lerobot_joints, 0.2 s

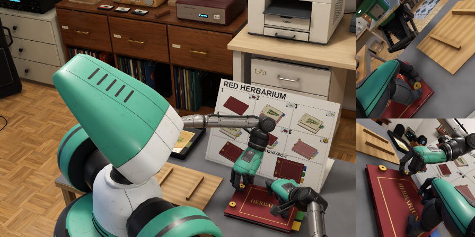R joints 67 31 -76 81 108 -39 -54, 535 38 29, 7 34 -94, 18 92 34, 34, tips 16 12 109, 16 78 108, 6 44 75, -10 40 66, -22 39 60. L joints 81 25 -82 55 104 -108 -132, 504 164 34, 0 0 -100, 97 26 0, 13, tips 14 -33 124, 24 -62 125, 5 -61 125, -10 -43 56, -22 -41 51. Torso joints 237. Base. Camera -260 -785 1131, 41 72 -56, 84 -53 -7
{"right_j1.pos": 67.1, "right_j2.pos": 31.3, "right_j3.pos": -75.8, "right_j4.pos": 80.8, "right_j5.pos": 108.2, "right_j6.pos": -39.2, "right_j7.pos": -54.3, "right_grip.pos": 35, "right_thumb_x.pos": 16.2, "right_thumb_y.pos": 12.2, "right_thumb_z.pos": 108.5, "right_index_x.pos": 16.0, "right_index_y.pos": 77.8, "right_index_z.pos": 107.8, "right_middle_x.pos": 6.2, "right_middle_y.pos": 43.7, "right_middle_z.pos": 74.5, "right_ring_x.pos": -9.6, "right_ring_y.pos": 40.4, "right_ring_z.pos": 66.2, "right_little_x.pos": -21.5, "right_little_y.pos": 39.1, "right_little_z.pos": 59.7, "left_j1.pos": 80.9, "left_j2.pos": 24.6, "left_j3.pos": -81.5, "left_j4.pos": 55.3, "left_j5.pos": 103.6, "left_j6.pos": -108.3, "left_j7.pos": -131.7, "left_grip.pos": 14, "left_thumb_x.pos": 14.3, "left_thumb_y.pos": -33.2, "left_thumb_z.pos": 124.0, "left_index_x.pos": 23.8, "left_index_y.pos": -61.5, "left_index_z.pos": 124.8, "left_middle_x.pos": 5.2, "left_middle_y.pos": -61.3, "left_middle_z.pos": 124.8, "left_ring_x.pos": -10.1, "left_ring_y.pos": -42.5, "left_ring_z.pos": 56.2, "left_little_x.pos": -21.8, "left_little_y.pos": -41.5, "left_little_z.pos": 50.8, "t1.pos": 236.6, "forward.pos": 0.0, "left.pos": 0.0, "turn_left.pos": 0.0}

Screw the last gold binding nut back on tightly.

{"right_j1.pos": 66.0, "right_j2.pos": 31.1, "right_j3.pos": -75.4, "right_j4.pos": 80.0, "right_j5.pos": 109.0, "right_j6.pos": -39.2, "right_j7.pos": -56.0, "right_grip.pos": 40, "right_thumb_x.pos": 16.5, "right_thumb_y.pos": 6.4, "right_thumb_z.pos": 107.3, "right_index_x.pos": 16.0, "right_index_y.pos": 77.7, "right_index_z.pos": 107.9, "right_middle_x.pos": 6.2, "right_middle_y.pos": 43.7, "right_middle_z.pos": 74.6, "right_ring_x.pos": -9.6, "right_ring_y.pos": 40.4, "right_ring_z.pos": 66.3, "right_little_x.pos": -21.4, "right_little_y.pos": 39.1, "right_little_z.pos": 59.9, "left_j1.pos": 80.6, "left_j2.pos": 25.3, "left_j3.pos": -80.9, "left_j4.pos": 55.8, "left_j5.pos": 104.0, "left_j6.pos": -107.4, "left_j7.pos": -129.4, "left_grip.pos": 0, "left_thumb_x.pos": 15.3, "left_thumb_y.pos": -38.7, "left_thumb_z.pos": 122.5, "left_index_x.pos": 23.3, "left_index_y.pos": -58.5, "left_index_z.pos": 124.3, "left_middle_x.pos": 5.2, "left_middle_y.pos": -57.8, "left_middle_z.pos": 123.8, "left_ring_x.pos": -10.3, "left_ring_y.pos": -42.8, "left_ring_z.pos": 56.1, "left_little_x.pos": -21.4, "left_little_y.pos": -41.5, "left_little_z.pos": 50.7, "t1.pos": 236.3, "forward.pos": 0.0, "left.pos": -0.1, "turn_left.pos": 0.0}
